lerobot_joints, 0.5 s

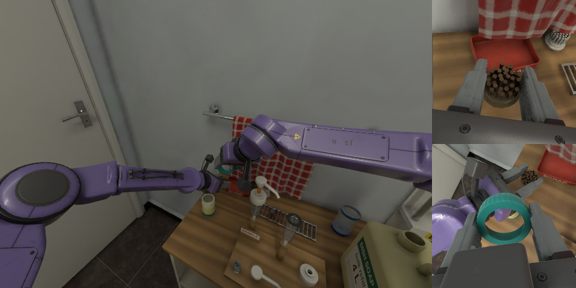R joints 139 35 64 107 85 64 -133, 547 -50 279, 57 28 -77, 18 -96 -22, 58. L joints 119 11 42 85 -7 -1 137, 655 -52 104, 55 -63 -55, -75 -66 1, 40. Torso joints 563. Base. Camera 141 -3 590, 87 -3 -50, -3 -100 0
{"right_j1.pos": 139.2, "right_j2.pos": 34.9, "right_j3.pos": 64.2, "right_j4.pos": 106.6, "right_j5.pos": 85.2, "right_j6.pos": 63.7, "right_j7.pos": -133.1, "right_grip.pos": 62, "left_j1.pos": 119.3, "left_j2.pos": 11.2, "left_j3.pos": 41.5, "left_j4.pos": 84.8, "left_j5.pos": -7.1, "left_j6.pos": -0.7, "left_j7.pos": 137.3, "left_grip.pos": 42, "t1.pos": 563.4, "forward.pos": 0.0, "left.pos": 0.0, "turn_left.pos": 0.0}

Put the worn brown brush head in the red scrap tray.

{"right_j1.pos": 139.2, "right_j2.pos": 34.9, "right_j3.pos": 64.2, "right_j4.pos": 106.6, "right_j5.pos": 85.2, "right_j6.pos": 63.7, "right_j7.pos": -133.1, "right_grip.pos": 53, "left_j1.pos": 106.4, "left_j2.pos": -7.4, "left_j3.pos": 38.3, "left_j4.pos": 57.0, "left_j5.pos": -1.2, "left_j6.pos": -4.0, "left_j7.pos": 140.9, "left_grip.pos": 38, "t1.pos": 563.4, "forward.pos": 0.1, "left.pos": 0.0, "turn_left.pos": 0.0}
